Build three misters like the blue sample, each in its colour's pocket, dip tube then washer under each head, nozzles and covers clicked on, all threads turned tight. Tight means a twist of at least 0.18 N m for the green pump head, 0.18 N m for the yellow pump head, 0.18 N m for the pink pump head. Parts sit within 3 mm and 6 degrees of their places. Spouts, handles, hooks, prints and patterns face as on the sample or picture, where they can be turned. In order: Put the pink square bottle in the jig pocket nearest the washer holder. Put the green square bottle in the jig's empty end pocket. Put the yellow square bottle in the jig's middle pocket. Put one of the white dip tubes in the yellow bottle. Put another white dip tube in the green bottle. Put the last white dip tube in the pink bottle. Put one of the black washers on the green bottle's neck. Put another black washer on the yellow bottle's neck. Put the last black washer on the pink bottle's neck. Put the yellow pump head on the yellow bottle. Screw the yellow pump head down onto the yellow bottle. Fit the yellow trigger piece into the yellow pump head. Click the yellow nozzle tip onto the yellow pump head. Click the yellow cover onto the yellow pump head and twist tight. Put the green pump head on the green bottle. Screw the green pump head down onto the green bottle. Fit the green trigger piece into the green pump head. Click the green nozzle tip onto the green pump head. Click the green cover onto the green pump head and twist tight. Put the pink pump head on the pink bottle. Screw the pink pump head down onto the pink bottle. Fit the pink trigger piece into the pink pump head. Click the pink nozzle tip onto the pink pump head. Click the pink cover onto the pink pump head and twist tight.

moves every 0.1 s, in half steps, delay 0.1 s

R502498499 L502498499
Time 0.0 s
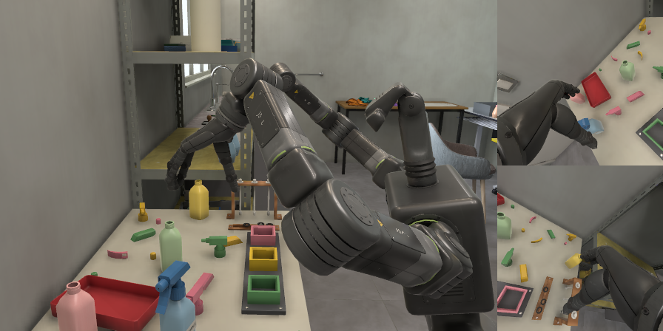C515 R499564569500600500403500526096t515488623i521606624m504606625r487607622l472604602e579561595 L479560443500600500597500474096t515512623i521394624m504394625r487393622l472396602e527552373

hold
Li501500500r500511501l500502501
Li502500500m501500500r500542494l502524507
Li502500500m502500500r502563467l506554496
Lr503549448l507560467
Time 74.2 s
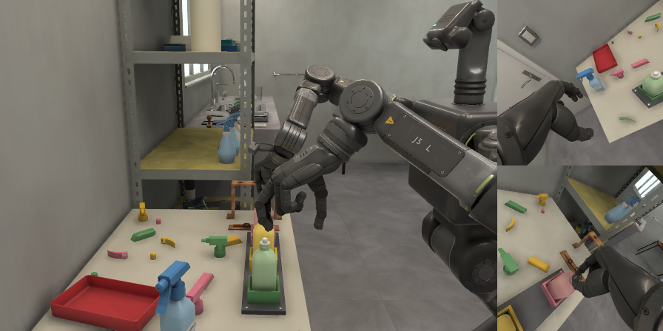C515 R511599541496600503454495589002t515534625i516557627m506544566r490542559l478541554e555522583 L519567412500600500600500497068t515495624i524412625m506411625r490460566l478461559e593551359

R502488502t500498500i500502500
R502480502t500498500i499503500
R502474502t500495500i499507500m500500501r500500501l500500501
R502472502t500494500i499508499m500500502r500498503l500500502
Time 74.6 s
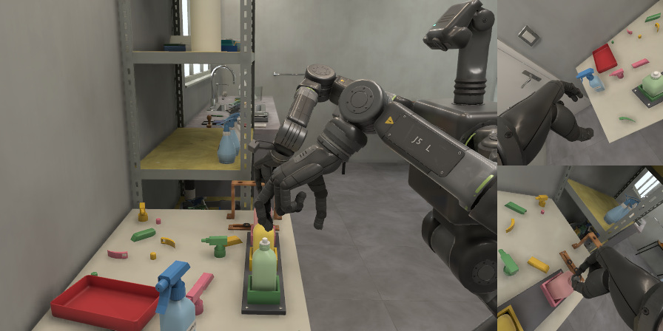C515 R511597541496600503454495589006t515531625i516560626m506544566r490542560l478541554e556520583 L519567412500600500600500497068t515495624i524412625m506411625r490460566l478461559e593551359

Rt500496500m500501504r500499504l500500503
R502492504r500499504l500500502
Rm500500502r500500502l500500502
Rm500500502r500500502
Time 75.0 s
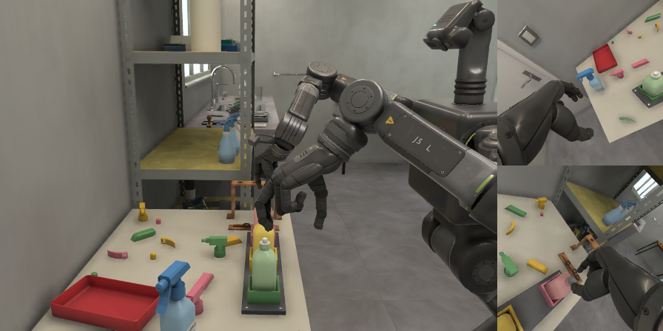C515 R511594541496600503454495589014t515527625i515567625m506545570r490541564l478540557e557519583 L519567412500600500600500497068t515495624i524412625m506411625r490460566l478461559e593551359

Rm500500502
Rm500500502l501499502
Ri500499500r500500501
Ri499500500m500500501
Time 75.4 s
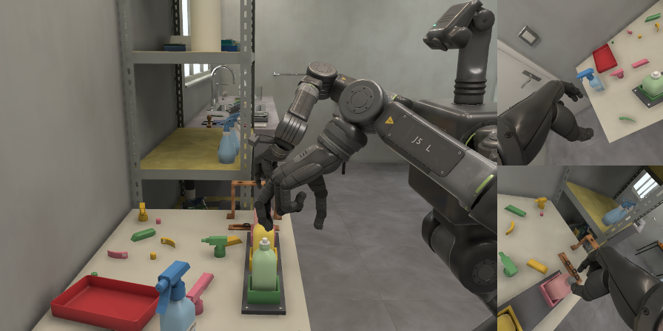C515 R511594541496600503454495589014t515527625i515567625m506544573r490540566l479540559e557519583 L519567412500600500600500497068t515495624i524412625m506411625r490460566l478461559e593551359

Rt500494501i499507501
Rt500482502i499521502
Rt500470500i500531500m500499501
Rt500469497i501528496
Ri501516496
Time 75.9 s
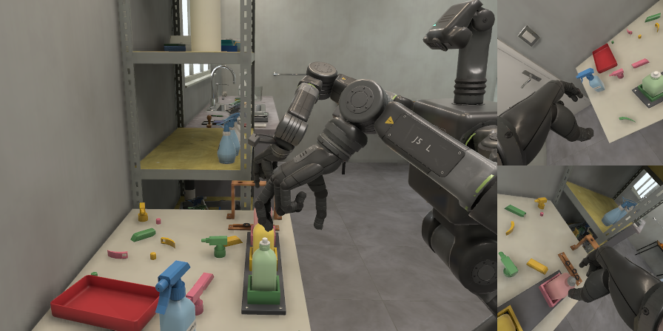C515 R511594541496600503454495589052t515503626i514595627m507544574r490540566l479539560e557519583 L519567412500600500600500497068t515495624i524412625m506411625r490460566l478461559e593551359

hold
hold
hold
hold
hold
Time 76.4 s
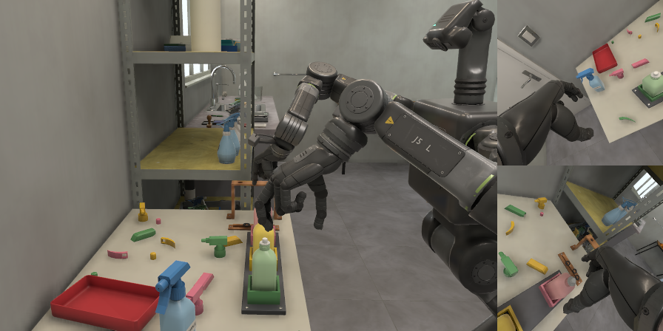C515 R511594541496600503454495589069t515488623i515601625m507543574r490540566l479539560e557519583 L519567412500600500600500497068t515495624i524412625m506411625r490460566l478461559e593551359

hold
B506494500
B516483500
B526472500
B530468500
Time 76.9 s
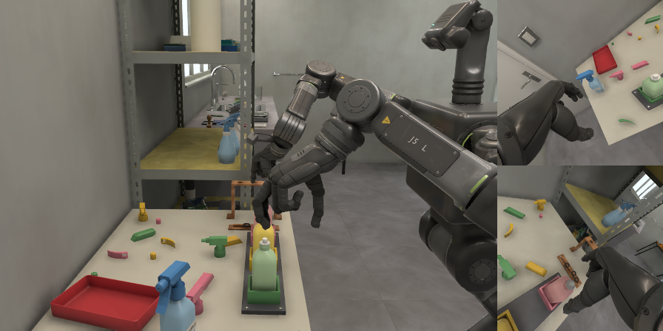C515 R507593546496600504454495589069t515488623i515601625m507543574r490540566l479539560e552519590 L515567417499600501600501498068t515495624i524412625m506411625r490460566l478461559e587551365

B527471499
B517481500
hold
hold
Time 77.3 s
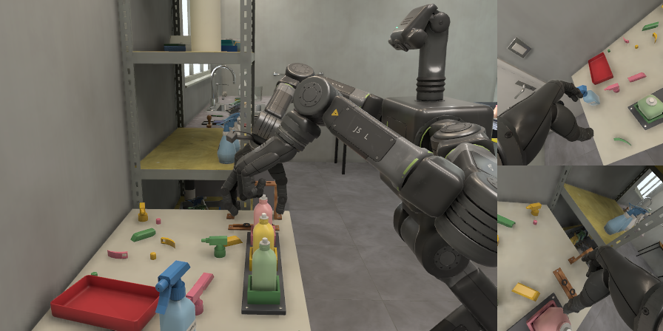C515 R496595559497600502454496589069t515488623i515601625m507543574r490540566l479539560e544519598 L504567430501600499600499497068t515495624i524412625m506411625r490460566l478461559e580551374

hold
R500498498
R490506510500500498500
hold
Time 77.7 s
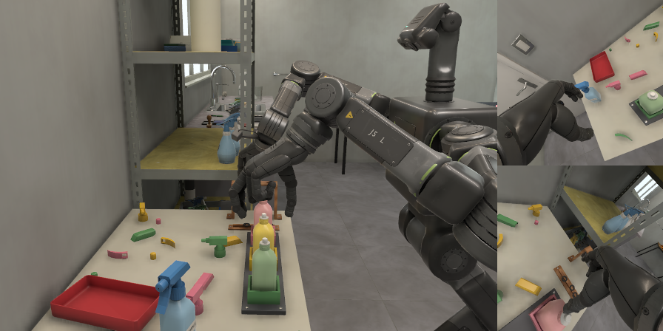C515 R499593555496600504454495589069t515488623i515602625m507543574r490540566l479539560e544519598 L508567426500600501600500498068t515495624i524412625m506411625r490460566l478461559e581551373

R498500506
hold
hold
hold
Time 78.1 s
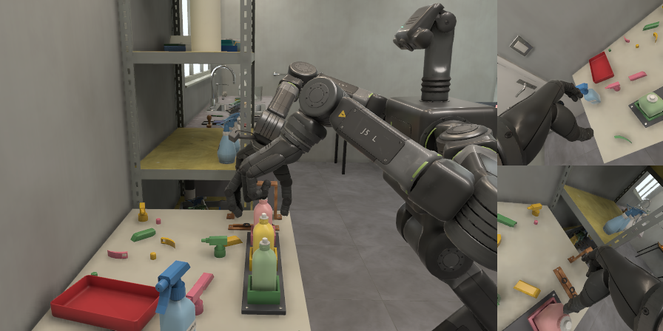C515 R498594556497600504454495589069t515488623i515602625m507543574r490540566l479539560e544519598 L507567427500600500600500497068t515495624i524412625m506411625r490460566l478461559e580551374

hold
hold
hold
hold
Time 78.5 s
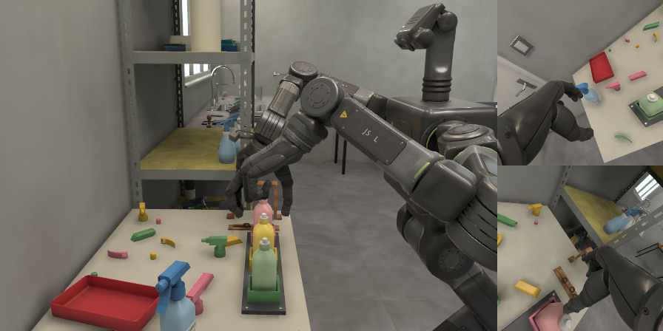C515 R498594556497600504454495589069t515488623i515602625m507543574r490540566l479539560e544519598 L506567427500600500600500497068t515495624i524412625m506411625r490460566l478461559e580551374

hold
R502500502500496500500t500502501i500499500
R502506506500482500500t500511501i500494500
R502514510500462500500t500515501i500490500
R504524516498436500500t500513498i500491499
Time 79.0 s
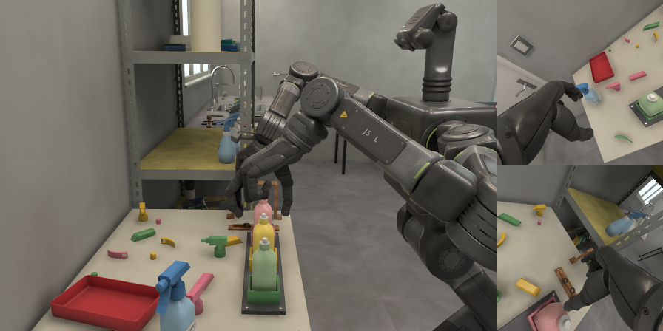C515 R498596557496600503444495582055t515499624i515594626m507543574r490540566l479539560e545520601 L506567427500600500600500497068t515495624i524412625m506411625r490460566l478461559e580551374

R504528516498414500500t500510492i500490490e548508577
R504528516498402500500t501511485i501488483
R502524514500398500500t501510485i501490484e569542596
R502524514500396500500t501510490i501491492e575552594
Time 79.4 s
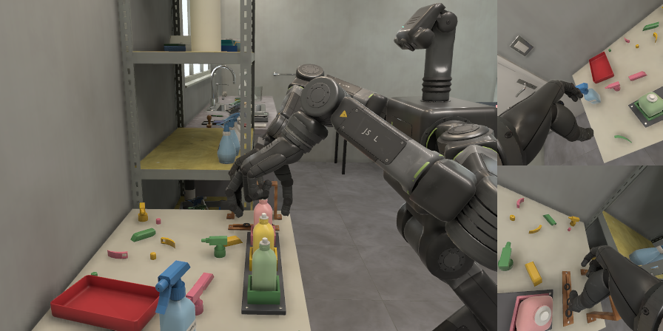C515 R499601559496600500409496542034t516513613i516579612m507543574r490540566l479539560e553521612 L507567427500600500600500497068t515495624i524412625m506411625r490460566l478461559e580551374

R502522516500398500500t500504496i500497498e574540578
R500518512498406500500t500503499i500497500e562516554
R500516510498416500500e541500529
R500514508500426500500t501500500i500499500
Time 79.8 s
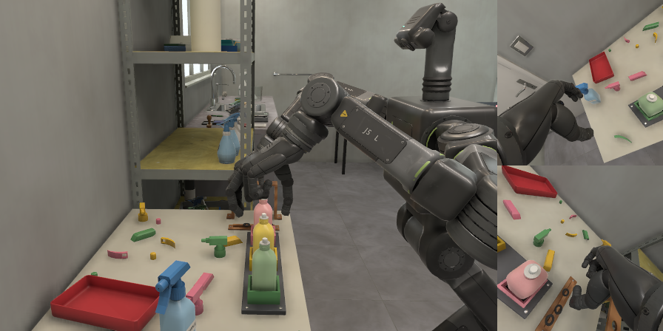C515 R499606561498600498405498470024t516519607i516573608m507543574r490540566l479539560e568529628 L507567427500600500600500497068t515495624i524412625m506411625r490460566l478461559e580551374

R500510508500436500500t500500499i500499500
R498508508500444502500t500503499i500496499m500500499r500500499l500500499e506512508
R498508508500446502500t500502500i500499500m499500500r499500500l500499500e506538514
R500512508500444500500i500498499r500500499e505566518
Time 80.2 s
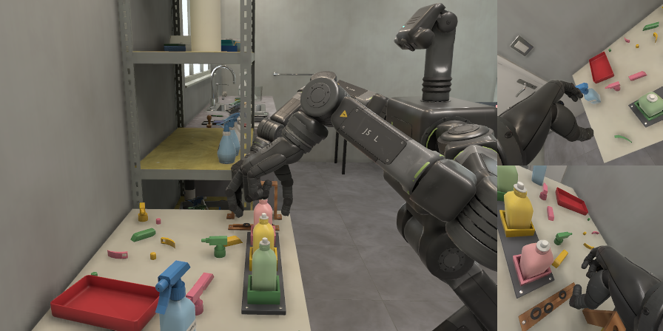C515 R499608562498600498425497434021t516521606i517571607m506543574r490540566l479539559e569530630 L507567427500600500600500497068t515495624i524412625m506411625r490460566l478461559e581551374

R502514508500438500500i500502500m500500501r500500501e498580510
R502512506500432500500e490580502
R502514508500424500500e480570491
R500516508502412500500l500501500e457552471
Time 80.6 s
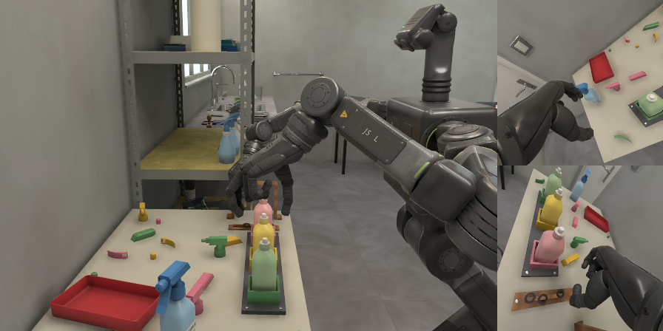C515 R499611564500600498461498408022t517521606i517572607m506543574r490540567l479538560e568545631 L507567427500600500600500497068t515495624i524412625m506411625r490460566l478461559e580551374

R500520508502402502500e441536456
R500522506500396502500r500500499e432528444
R502520508500394502500e430522436
R502522510502394502500e430518428
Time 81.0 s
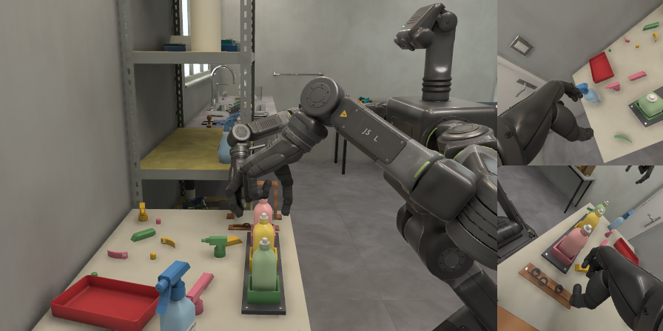C515 R499615565501600498519498402022t517521606i517572607m506543574r490540566l478539560e559550624 L507567427500600500600500497068t515495624i524412625m506411625r490460566l478461559e580551374

R502524510502394502500e434514422
R502526510502396502500e437506420
R504526510502398502500e446502424
R502528512504400502500e456502429
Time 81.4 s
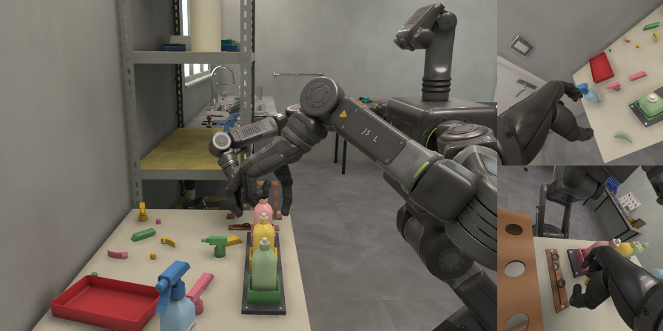C515 R499620567501600498579498439022t517521606i517572607m506543574r490540566l478539560e546554609 L506567427500600500600500497068t515495624i524412625m506411625r490460566l478461559e580551374

R502528510502410502500e468504441
R502526508502428502500
R502518506502452502500
R502510504502476502500
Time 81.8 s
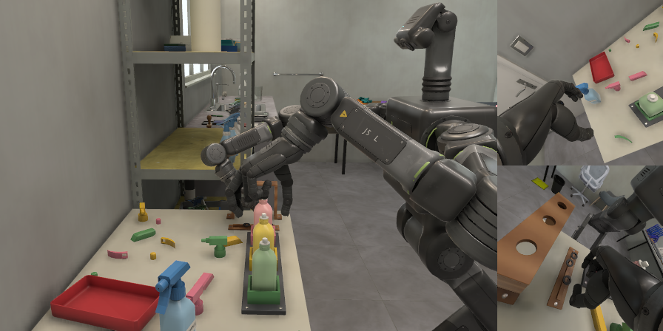C515 R499626568500600500600500494022t517521606i517572607m506543574r490540566l478539560e539555597 L506567427500600500600500497068t515495624i524412625m506411625r490460566l478461559e581551374

R500502502500492500500
hold
hold
R502498502
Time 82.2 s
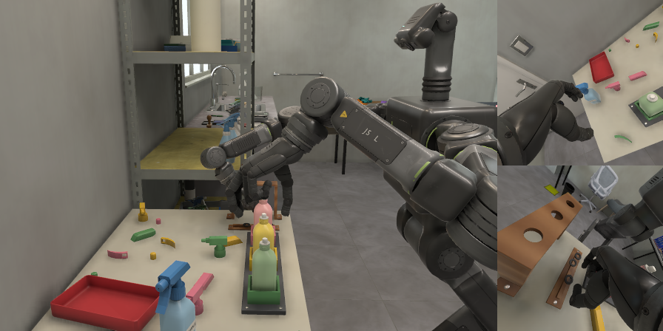C515 R499627568500600500600499497022t517521606i517572607m506543574r490540566l478539560e539555596 L506567427500600500600500497068t515495624i524412625m506411625r490460566l478461559e581551374

hold
R502504504t500502500i500499500
R502520504t500504499i500496499m500500498r500500499l501500499
R502534504t500501500i500499500m500500499r500500501l501500500
R502542502m500500501r500500501
R502540502m500500501
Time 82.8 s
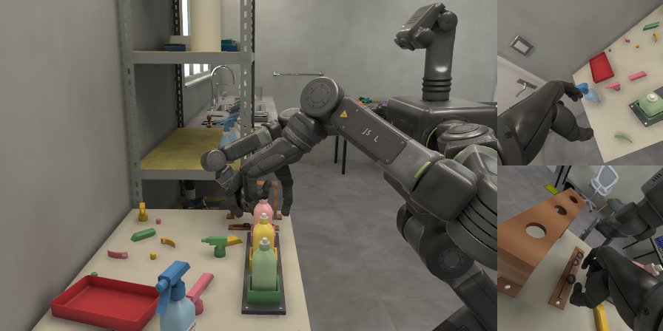C515 R499631569500600500600500497019t517523606i517570607m506543573r490540566l479539559e539558595 L506567427500600500600500497068t515495624i524412625m506411625r490460566l478461559e581551374

R502534500
R500522500
R502510502
R502502502
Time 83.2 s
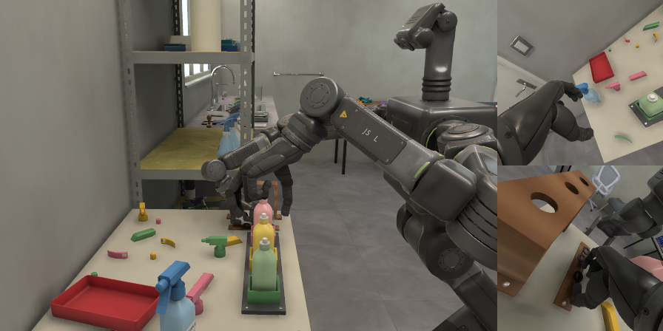C515 R499638569500600500600500497020t517523606i517571607m506543574r490540566l479539560e538562593 L506567427500600500600500497068t515495624i524412625m506411625r490460566l478461559e581551374

hold
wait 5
R500500502t501505500i501495500
Rt501511500i501490501
Rt501511500i501489501
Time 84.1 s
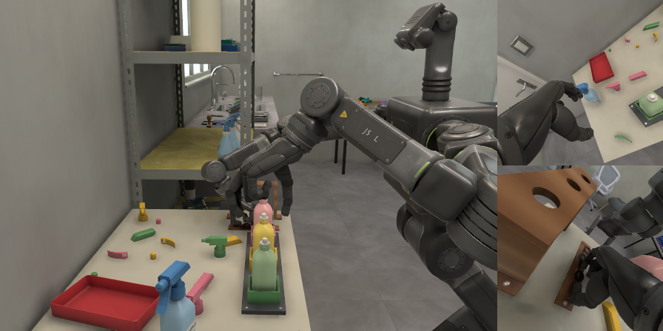C515 R499638569500600500600500497012t517527606i518566607m506543574r490540566l479539560e538562593 L507567427500600500600500497068t515495624i524412625m506411625r490460566l478461559e581551374

R502500500t500508500i500495500
Rt500498499i500499499r500500499
Rt500498498i501497498m500500498r500500497l500500498
Rt500498498i501496498m500500497
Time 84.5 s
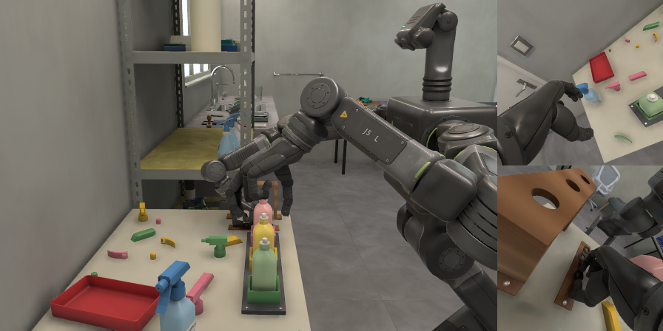C515 R499638569500600500600500497009t517529606i518563607m506543574r490540565l479539559e538562593 L506567427500600500600500497068t515495624i524412625m506411625r490460566l478461559e581551374

R502500502t500500499i500497500m500500497r500500497l500500497
Rm500500497r500500497
Rm500500497l500500498
Rr500501498l500501498
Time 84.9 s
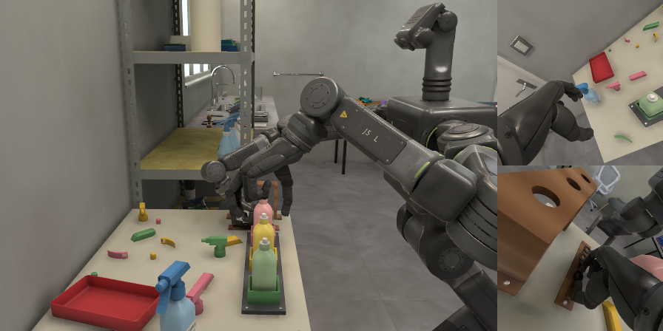C515 R499638569500600500600500497010t517528606i518561607m506543569r490540562l479540556e538562593 L507567427500600500600500497068t515495624i524412625m506411625r490460566l478461559e581551374

R502498502t500502499m500500498
R502486502t500504499i500497500r500501499
R502470502i501497499m500501498r500501498l500500499
R502438496500508500500i501496498e501462518
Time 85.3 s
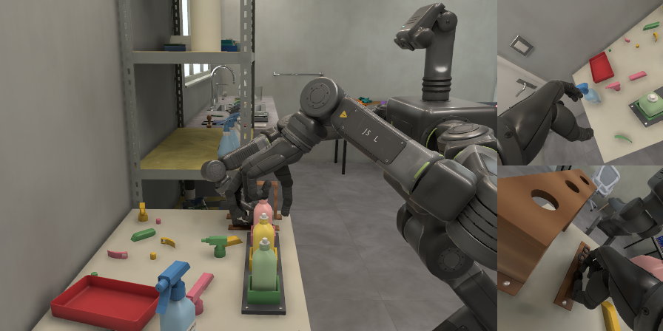C515 R499637569500600500600500497009t517529606i518562609m506544567r490541560l478541554e538562593 L506567427500600500600500497068t515495624i524412625m506411625r490460566l478461559e581551374

R504412488500518500500e503450524
R505390468500532500500e505446526
R506384446500544500500e509446522
R510390424500552500500i501495498
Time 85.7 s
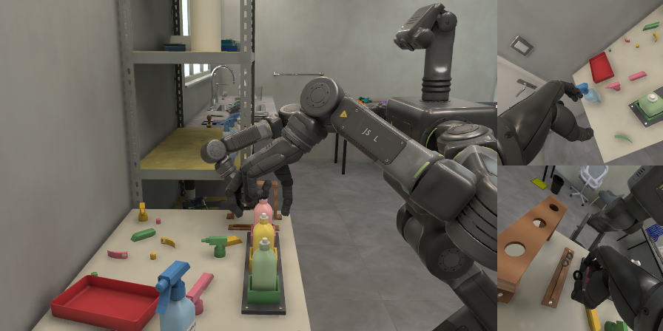C515 R500616563500600500598500478009t517530607i518562608m506544566r490542559l478540554e539550599 L507567427500600500600500497068t515495624i524412625m506411625r490460566l478461559e580551374

R511396408500558500500i501494497m500500499l500501499
R513414394498564500500t501502498r499501499
R512426386498568500500m500500499e500468500
R514436378498572500500t500502498m500500499e500468498
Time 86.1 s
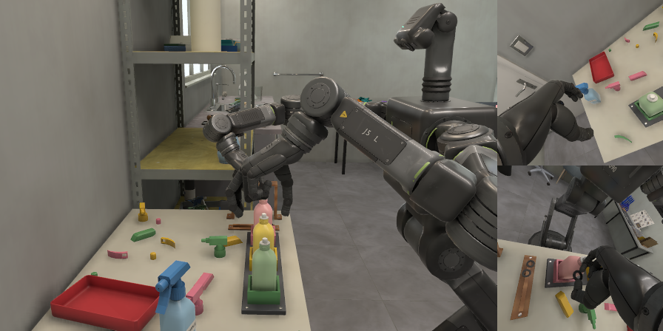C515 R501598542500600500580500440009t518530607i518562608m506544565r490542558l478541553e540543600 L506567427500600500600500497068t515495624i524412625m506411625r490460566l478461559e580551374

R514446372498572500500e496466488
R516458367498574500500e496468484
R516468365498574500500e493466476
R516480365498572500500e489460462
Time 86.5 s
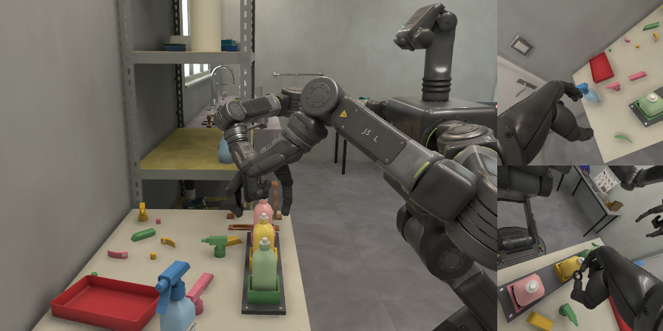C515 R504589516500600501541501409009t518530607i518562608m506544565r490543558l478541553e539536596 L506567427500600500600500497068t515495624i524412625m506411625r490460566l478461559e581551374

R514490364498568502500e486456446
R514500362498566502500e484448426
R516510361498562502500e487436406
R516520367498554502500e492432386
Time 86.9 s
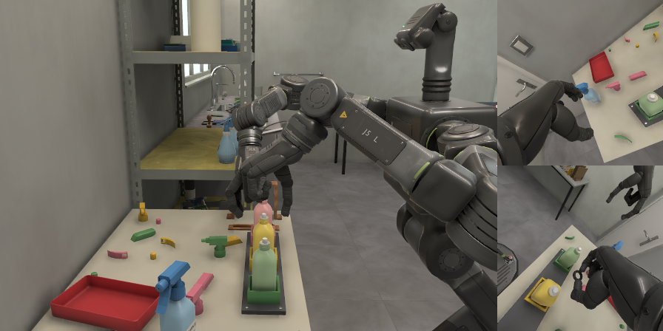C515 R507589489501600501497501400009t518530607i518562608m506544565r490543558l478541553e536526582 L506567427500600500600500497068t515495624i524412625m506411625r490460566l478461559e580551374

R514530376498546502500e498440370
R509536406498534502500e503462392
R506534440498522502500
R501524474498512502500
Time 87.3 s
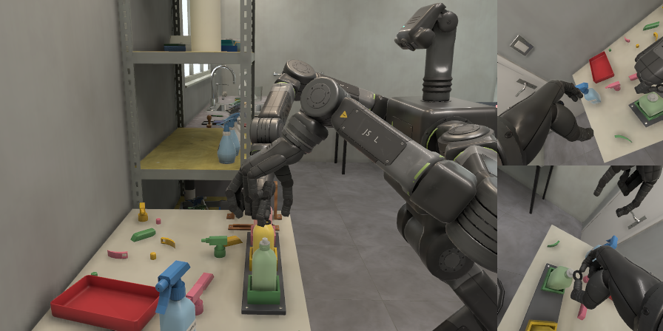C515 R509595469501600500472500404009t518530607i518562608m506544565r490543558l478541553e536517562 L507567427500600501600500497068t515495624i524412625m506411625r490460566l478461559e580551374

R502512490
R500504496500502502500
hold
hold
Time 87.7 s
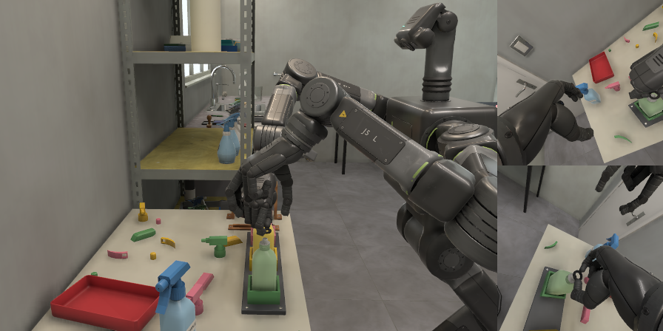C515 R509597467500600500470500405009t518530607i518562608m506544565r490543558l478541553e536517558 L506567427500600500600500497068t515495624i524412625m506411625r490460566l478461559e580551374

hold
hold
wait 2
R500510502496500502500
R496520502
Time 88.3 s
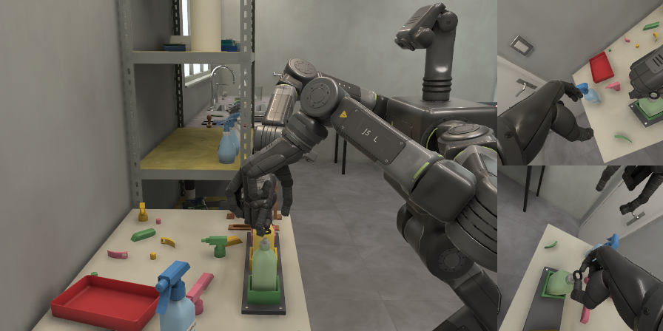C515 R509597467500600500470500405009t518530607i518562608m506544565r490543558l478541553e536517559 L506567427500600500600500497068t515495624i524412625m506411625r490460566l478461559e580551374

R498528502496500502500e490528502
R500528502e488536508
R502520502
hold
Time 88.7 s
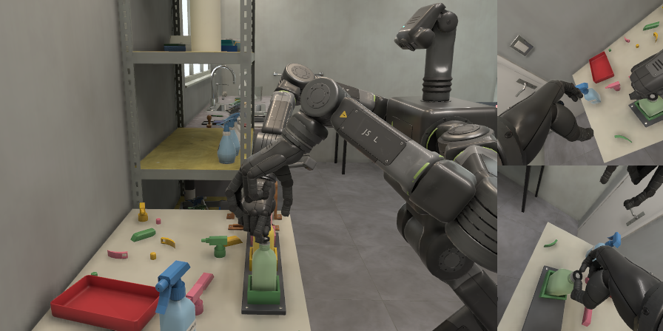C515 R508603467499600498470497405009t518530607i518562608m506544565r490543558l478541553e534523560 L506567427500600500600500497068t515495624i524412625m506411625r490460566l478461559e580551374

hold
hold
hold
hold
R502496502t499501499i500497498
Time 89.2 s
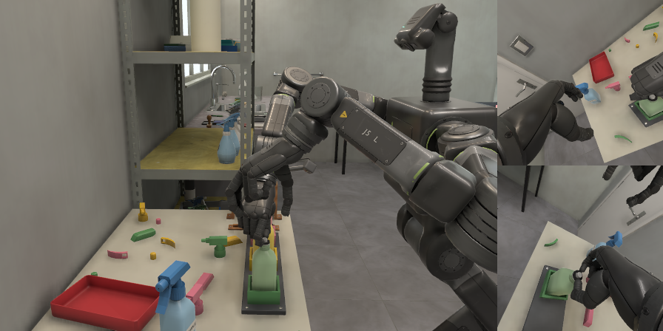C515 R508604467498600498470497405009t518530607i518562608m506544565r490543558l478541553e534523560 L506567427500600500600500497068t515495624i524412625m506411625r490460566l478461559e580551374

Rt501500500i500499500
R502494502t500499500i500501500
R502492504t500498500i500502500
R502482504t500497500i500504500
R504470506t499492500i499509499m500499505r500500502l500500502
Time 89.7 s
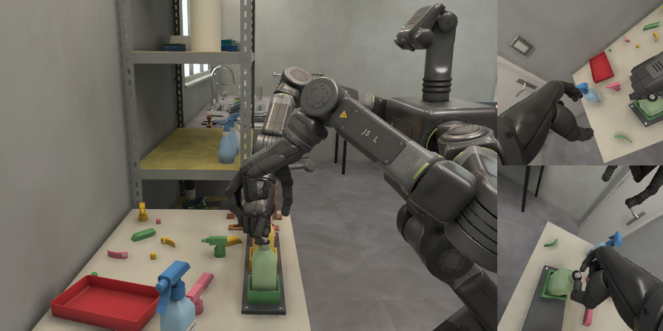C515 R508603467498600498470497405011t518528607i518564608m506544565r490543558l478541553e534522560 L506567427500600500600500497068t515495624i524412625m506411625r490460566l478461559e580551374

R511458518500508500500t499493501m500499507r500498506l501497503
R519452537500518500500t499496500m500500506l501498504e519448529
R528460563500532500500m500500504r500500503l500500503e533422537
R537470583500542498500i500501500m500500503r500500502l500500503e538428549
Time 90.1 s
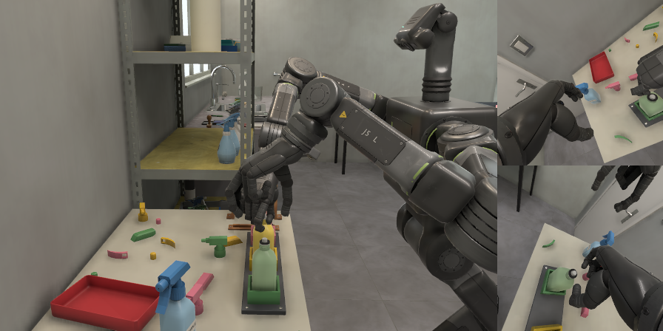C515 R511594473498600498459497409022t517521607i517572607m506544572r490541564l478539557e538512566 L506567427500600500600500497068t515495624i524412625m506411625r490460566l478461559e580551374

R541482599502554498500r500500502e528460573
R539488613500568498500e515504600
R536492625500582500500r500499501l501500501e515512596
R534498631500592498500e520502573
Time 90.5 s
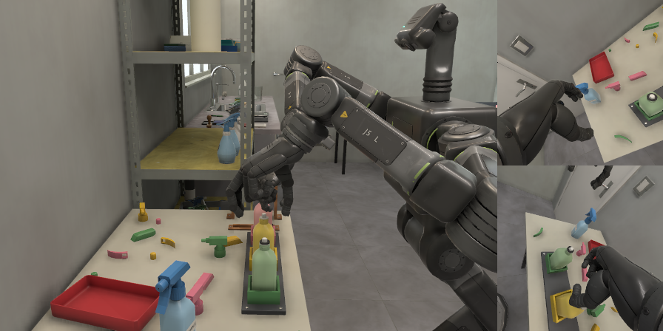C515 R518592495498600499425498434022t517521607i517573607m506543574r490541566l478539559e543508583 L507567427500600500600500497068t515495624i524412625m506411625r490460566l478461559e580551374

R532506633500600498500e520496551
R526514633502602498500e515496532
R520522633502604498500e509502524
R512528634502606498500e503510518
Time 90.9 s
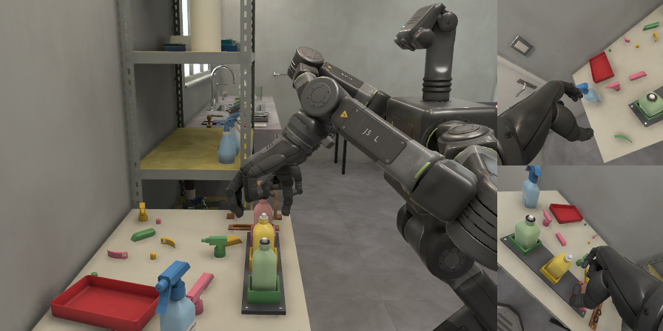C515 R524594521498600499400498496022t517521607i517573607m506543574r490540566l479539560e547508592 L507567427500600500600500497068t515495624i524412625m506411625r490460566l478461559e580551374

R508538634502606498500e499518518
R502546632502604496500e497528524
R496556628502600496500e491562542
R488568626502598498500e492578554
